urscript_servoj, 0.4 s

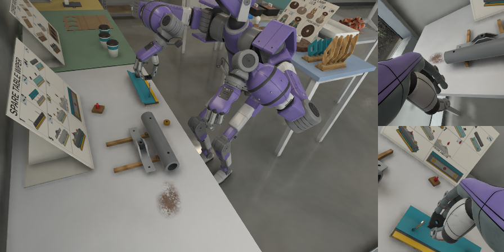R joints 134 40 -86 125 63 -100 98, 507 -108 895, 0 0 -100, 95 -31 0, 27, tips 15 24 124, 24 66 126, 6 66 125, -10 43 56. L joints 86 58 -27 128 53 -107 58, 500 272 903, 0 -1 -100, -96 -27 0, 18, tips 15 -30 124, 24 -63 126, 6 -63 126, -10 -40 66. Torso joints 266. Base. Camera 1017 644 1428, -55 -51 -66, -74 66 11
servoj([2.3301, 0.7067, -1.5089, 2.1766, 1.0940, -1.7537, 1.7089]) # right
rq_move(183) # right
set_thumb([0.015, 0.024, 0.124]) # right
set_index([0.024, 0.066, 0.126]) # right
set_middle([0.006, 0.066, 0.125]) # right
set_ring([-0.010, 0.043, 0.056]) # right
servoj([1.5033, 1.0180, -0.4772, 2.2413, 0.9202, -1.8687, 1.0143]) # left
rq_move(207) # left
set_thumb([0.015, -0.030, 0.124]) # left
set_index([0.024, -0.063, 0.126]) # left
set_middle([0.006, -0.063, 0.126]) # left
set_ring([-0.010, -0.040, 0.066]) # left
set_torso([0.266])
set_base([0.000, 0.000, 0.0000])

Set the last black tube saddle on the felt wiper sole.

servoj([2.3084, 0.6424, -1.5191, 2.1471, 1.0709, -1.7626, 1.7433]) # right
rq_move(223) # right
set_thumb([0.015, 0.041, 0.119]) # right
set_index([0.023, 0.056, 0.123]) # right
set_middle([0.005, 0.058, 0.123]) # right
rq_move(208) # left
set_index([0.024, -0.063, 0.125]) # left
set_ring([-0.010, -0.040, 0.065]) # left
set_base([0.000, 0.000, 0.0002])
